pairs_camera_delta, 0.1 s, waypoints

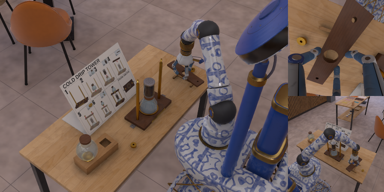R 220 -126 2035, -2 69 72, -75 47 -47, 60, tips 0 -50 147, 27 18 145, -26 18 145. Base. Camera 1435, 1 -70 -71

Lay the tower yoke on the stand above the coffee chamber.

position x=-14 y=-15 z=-47 rotation rx=-0.6 ry=+5.6 rz=+5.7 grip=-15 thumb thumb_x=+0 thumb_y=+20 thumb_z=-3 index index_x=+1 index_y=-12 index_z=-2 middle middle_x=+0 middle_y=-13 middle_z=-2 | base forward=+0 left=+0 turn_left=+0.0
